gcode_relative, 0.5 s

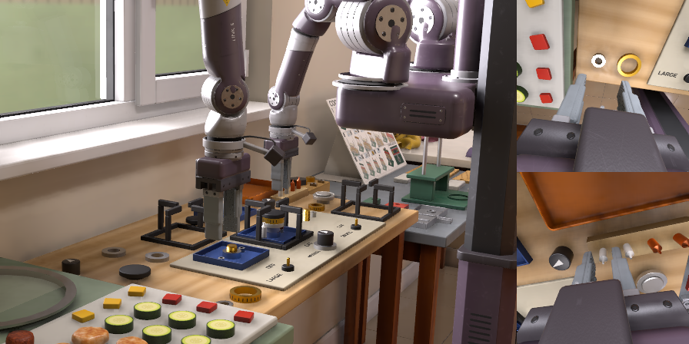R 472 -313 51, -1 1 -100, -4 -100 0, 26. L 228 399 141, 0 -1 -100, -2 -100 1, 46. Base. Camera -432 1540 514, 45 -87 -21, -88 -47 3

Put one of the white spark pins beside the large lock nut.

T1 G91 G1 X-0.1 Y0.0 Z-8.8 A0.0 B0.0 C0.0 S0.0
T2 G91 G1 X-0.2 Y0.1 Z0.3
